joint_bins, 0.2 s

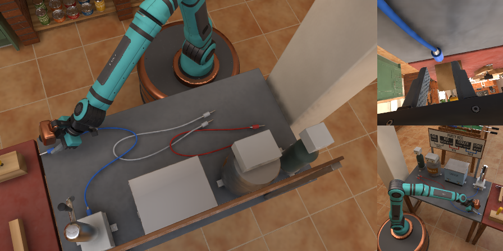R joints 74 11 108 -58 24 73, 207 -807 44, -15 -76 -63, 98 -19 0, 34. Camera 723 -667 1161, -25 26 -93, 59 80 7

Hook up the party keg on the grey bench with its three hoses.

128 130 130 121 126 135 80
